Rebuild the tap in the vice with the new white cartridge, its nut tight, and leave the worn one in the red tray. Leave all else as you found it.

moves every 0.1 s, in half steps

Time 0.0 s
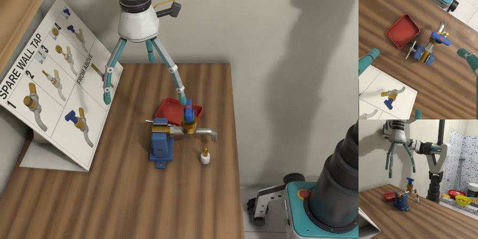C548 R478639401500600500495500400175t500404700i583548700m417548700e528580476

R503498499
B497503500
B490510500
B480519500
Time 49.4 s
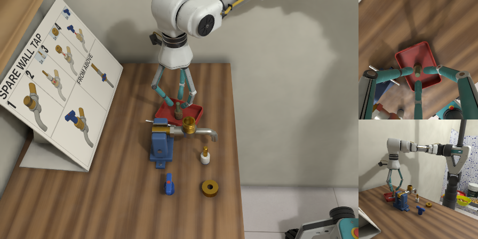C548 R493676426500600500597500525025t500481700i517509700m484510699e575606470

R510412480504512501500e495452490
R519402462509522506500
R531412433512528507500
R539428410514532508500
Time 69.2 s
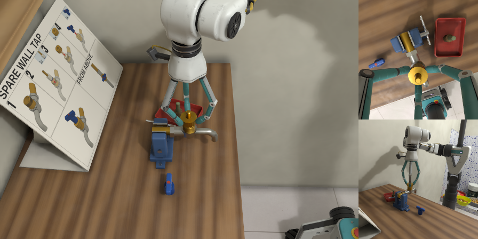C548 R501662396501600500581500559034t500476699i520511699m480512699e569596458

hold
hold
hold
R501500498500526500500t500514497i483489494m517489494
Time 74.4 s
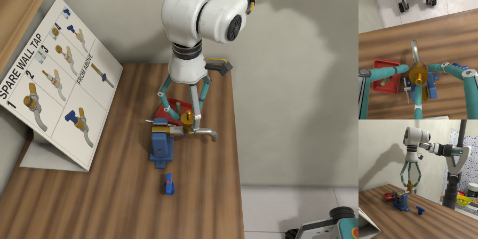C548 R501663397500600500440500420047t500470699i526515699m474515699e570591458

R503498497500364500500e496514499
R503498497500364500500
R503498497501364503500
R503498499499364502500e497512501
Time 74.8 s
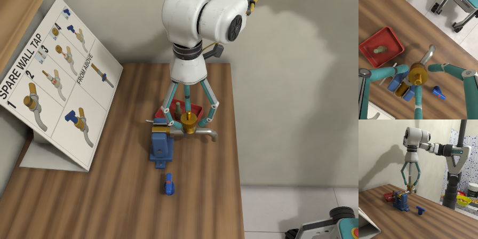C548 R501663396500600500509500400047t500470699i526515699m474515699e570594458

R501498498500364500500
R503496499500366500500
R503498497502366501500e497508497
R503498499502364501500
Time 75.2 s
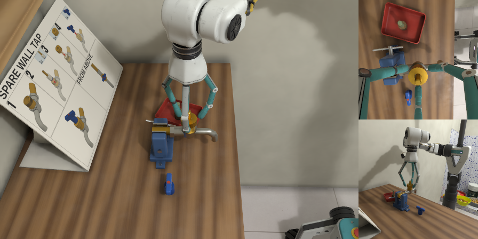C548 R501664397500600500585500448047t500470699i526515699m474515699e570595459

R501498498500364500500t500502500i498499500m502499500
R501498496500364500500t500504500i496498500m504498500e497510497
R501498498500368500500
R503496499499386502500t500504500i496498500m504498500
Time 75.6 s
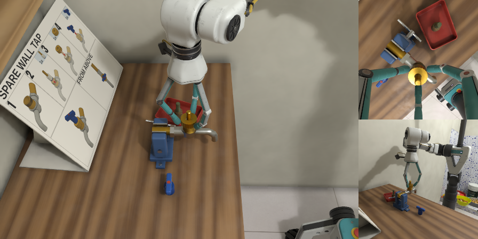C548 R501663396501600500596499528039t500474699i522513699m477513699e569596458

R503496497499410502500t500504500i497498500m504498500
R503498499500446500500t500499500i497498500m504498500
R503498499500474500500t500502499i496497499m505498499
Rt500511497i487492496m515493495
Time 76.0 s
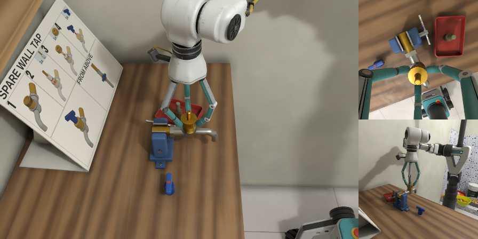C548 R501663396500600500582500557036t500474699i521512699m478512700e569598458

Rt500519494i477486491m524487491
Rt500517495i479487492m523488492
Rt500513497i483490494m518490494
hold
hold
Rm519491494
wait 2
R503498499500526500500e499492497
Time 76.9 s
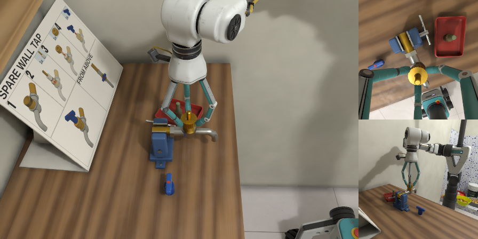C548 R501664396500600499583500556034t500476699i519512699m479511699e569598459

R503498499500554500500
R503498499502590501500
R502498501500614500500i482491494
R502498501500630500500e500494500
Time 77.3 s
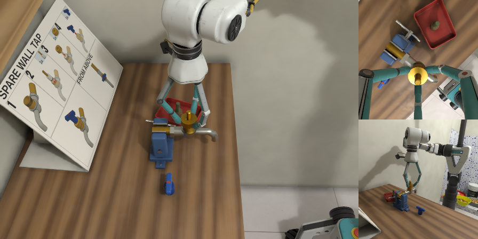C548 R501664396500600500599500514034t500476699i520511699m479511699e569597459

R502498501500634500500t500515496i480490493m521489493
R502498501500636500500t500517495i477488491m524487491
R503498499500636500500t500518494i475486490m527486489e501490498
R503498499500636500500
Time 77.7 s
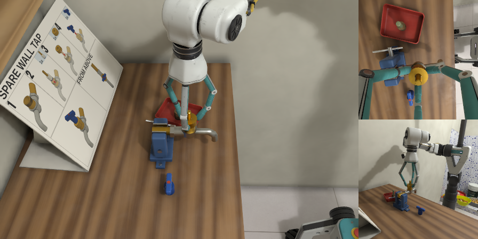C548 R501664396500600499570500428033t500477698i519512699m479512699e570595459

R503496499501636498500
R503498499501636498500t500517495i474486490e500492496
R503498499500636500500t500511498i482491494m518490494
R504496500500636500500t500513497i480490493m521488493
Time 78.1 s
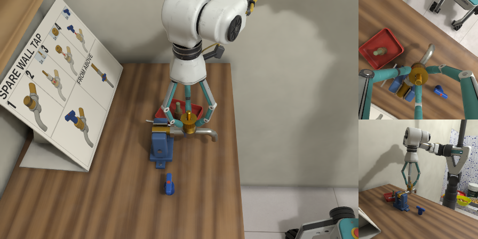C548 R501664396500600500504500400033t500477698i520512699m479512699e570593459

R503498499500636500500t500515496i476487491m524487491e501494498
R502498501500636500500t500517495i474486490m527485490
R503498499500636500500i473485490e501484496
R503498499500636500500i474487490
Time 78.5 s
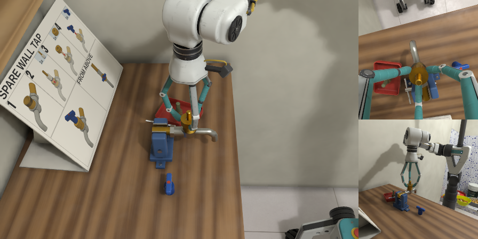C548 R501664396500600500421500438033t500478698i520513699m480513699e570591459

R503498499500636500500
R503498499500636500500e498488493
R502498501500636500500
R502498501500636500500
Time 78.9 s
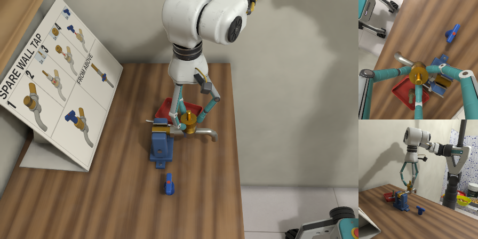C548 R501664396500600500401500517033t500477698i521512699m481512699e570588458

R502498501500636500500i472488490m524485490e500492496
R502498501500636500500
R502498501500636500500e500486494
R502498501500636500500
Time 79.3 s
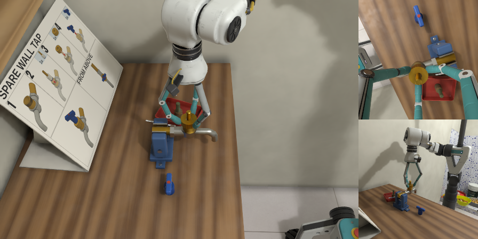C548 R501664396500600500438500579033t500477698i521512699m481512699e571586457

R502498501500632500500t500513496i478492493m518489493e499484491
R502498501500614500500t500505499i493497498m506496498
R502498501500590500500t500500499i501500500m500501500
R503498499500556500500t500499500i502501500m499501500
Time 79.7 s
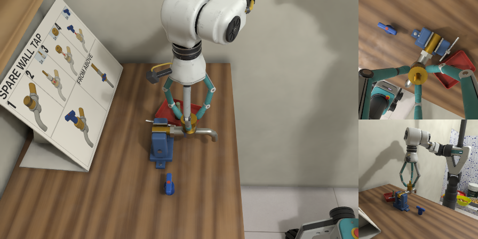C548 R501664397500600500510500599037t500474699i522511699m479512699e571584457

R503498499t500499500m499501500
Rt500499500i502502500m498501500
Rt500498500i503502500m497502500
hold
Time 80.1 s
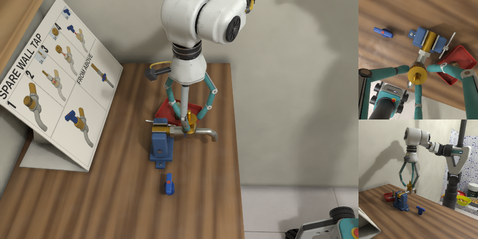C548 R501664397500600500517500599043t500472699i525514699m477514699e571584457

hold
Rm498501500
Rt500499500
R501498496i501501500
Rm499500500
Rt500499500
Rt500499501
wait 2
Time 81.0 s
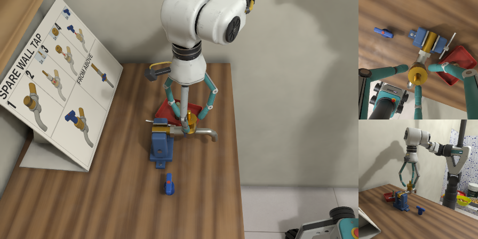C548 R501664397500600500517500599047t500470700i527515699m474515699e571584457

R503496497502474501500
R503496497502446501500e495508496
R503498497500410500500
R501498496500386500500e497514501
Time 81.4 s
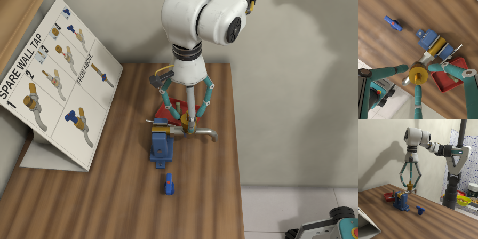C548 R501664396500600500480500598047t500470700i527515699m474515699e571584457

R503498499500372500500
R503496499500366500500
R503500499500364500500e497518503
R501500498500364500500
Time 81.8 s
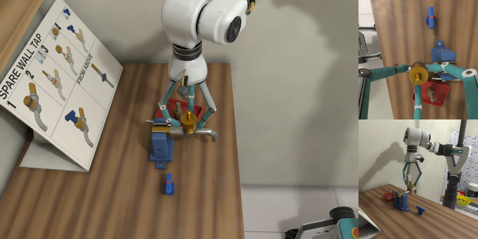C548 R501664397500600500420500560047t500470700i527515699m474515699e570587457

R501498496500364500500
R503496497500364500500e497514501
R503496497500366500500
R503496499502366501500
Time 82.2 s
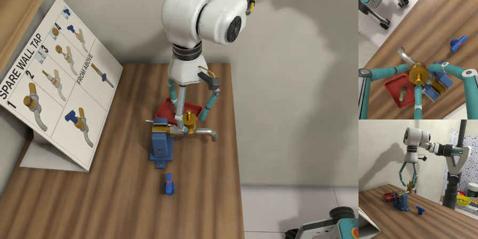C548 R501664396500600500404500471047t500470700i527515699m474515699e570589458

R503498497502364501500e497518501
R501498498500364500500
R501498498500364500500e496514499
R503498499500364500500
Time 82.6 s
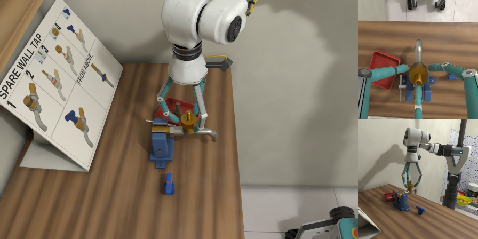C548 R501664396500600500458500409047t500470700i527515699m474515699e570592458

R503496497500364500500e498510499
R503498497500364500500
R501498498502366501500
R501498498502366501500e497510497
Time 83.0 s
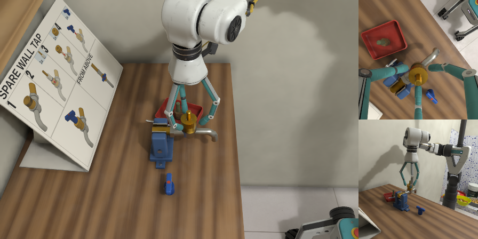C548 R501664396500600500529500404047t500470700i527515699m474515699e570594458

R503498499500364500500
R503498497500364500500
R503498499500364500500e498510499
R501498498499364502500t500503500i498499500m502499500
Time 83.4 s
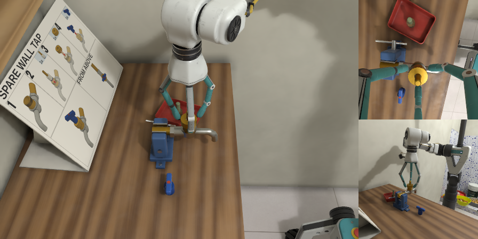C548 R501664396500600500595499467047t500470700i527515699m474515699e569596458

R503496499499364502500t500505500i496498500m504498500
R503498497500368500500t500505500e500508500
R503498499502386501500t500505500i496498500m504498500
R501496496500410500500t500501499i496498500m504498500
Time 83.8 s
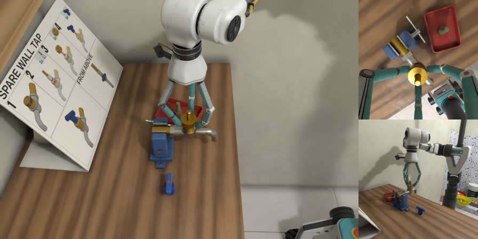C548 R501664397500600500593500536039t500474700i522513699m477513699e569597458

R503496497500446500500m500500501
R503498499500474500500i501500500m499500500
R503498499t500509498i492494497m509495497
Rt500516496i484489494m518490493
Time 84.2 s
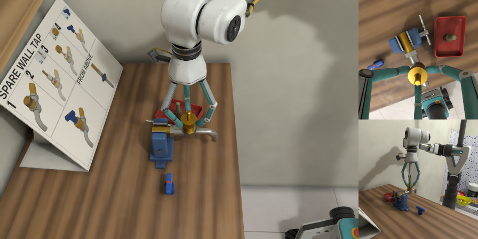C548 R501664396500600500582500557036t500475699i521512699m478512699e569598458

Rt500514497i485491495m516491495
Rt500515496i483489494m518490494
Rt500516496i482489494
hold
Rm519489494
Rt500517495i481488493
Rm520489493
Ri480487493m520488493
Rt500518495m521488493
Ri479487492m521488492
R503496499500514500500t500519494i479486492m522487492
R503496499500538500500i478486492
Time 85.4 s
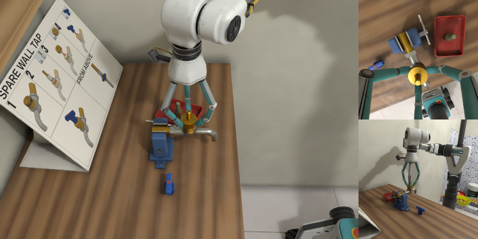C548 R501664396500600500585500553033t500476699i520512699m480512699e569598459

R502496501500572500500t500520494m523487492e502494501
R502496501500602500500i477486491m523486491
R503496499500622500500t500521494i476485491m524485491
R503496499500632500500e502490501
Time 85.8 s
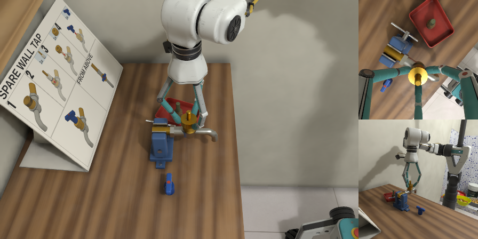C548 R501664396500600499600500494033t500477699i519512699m480512699e569597459

R503496499502636501500
R502496501502636501500
R503496499500636500500e499494497
R502496501500636500500
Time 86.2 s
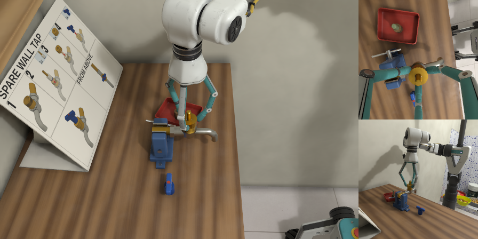C548 R501664396500600500562500422033t500477699i519513699m480512699e570595459

R504496500500636500500
R504496500500636500500e499494497
R503496499500636500500
R503496499500636500500e500490496
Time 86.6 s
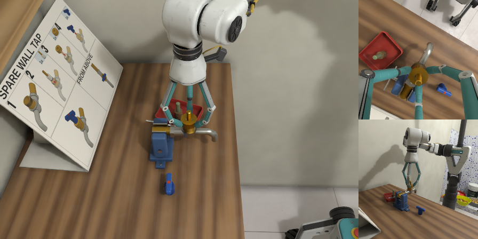C548 R501664396500600500494500400033t500478699i519513699m480513699e570594459

R503498499500636500500i475483490m525483490
R503496499500636500500e501486496
R503496499500636500500
R503496499500636500500i476484490m524483490
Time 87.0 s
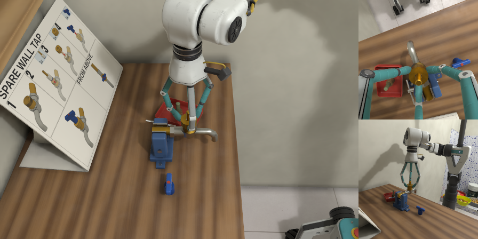C548 R501664396500600500416500446033t500477699i520513699m481513699e570591458

R503498499500636500500e501486496
R503496499500636500500
R503496499500636500500
R503496499500636500500e500492496
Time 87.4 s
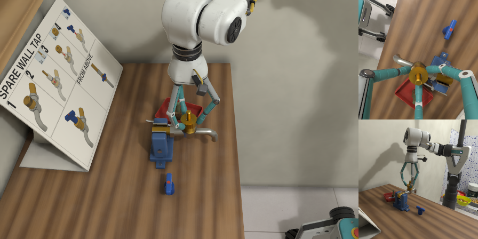C548 R501664396500600500404500527033t500477699i520512699m481512699e570589458

R503496499500636500500i474485490m523484491
R503496499500636500500e500486494
R503498499500636500500
R503496499500636500500e502482494
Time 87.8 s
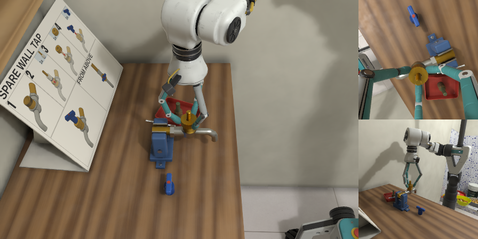C548 R501664396500600500456500590033t500477699i520512699m481512699e571586457

R502496501500624500500t500511497i486492496m511492496
R502496501500604500500t500501500i500500501m501500500
R503498499500572500500t500499500i501501500m499501500
R503498499500538500500t500499500i501501500m499501500
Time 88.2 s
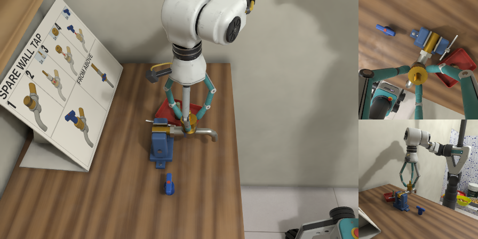C548 R501664397500600500513500599037t500474699i522512700m480513699e571584457

Rt500499499i501502499m498501499
R501498498502504501500t500499500i502502500m498501500
Rt500497500i503502500m497502500
hold
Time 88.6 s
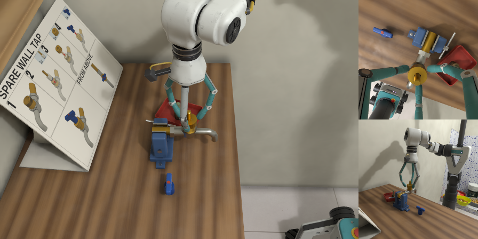C548 R501664397500600500517500599043t500471699i524515699m477515699e571584457

R503496497m498501500
R503496497500488500500i501500500m498500500
R503496497500466500500i501500500m498500500e500502500
R503498499500436500500m498500500
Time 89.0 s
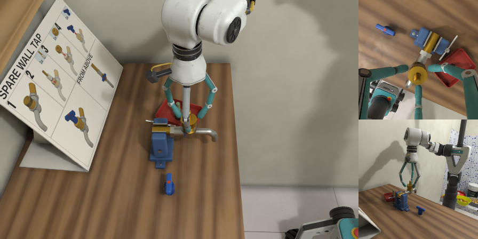C548 R501664397500600500509500600046t500470699i525515699m475515699e571584457

R503498499500406500500
R503500499500384500500e497518503
R501500498500374500500
R501498496500372500500
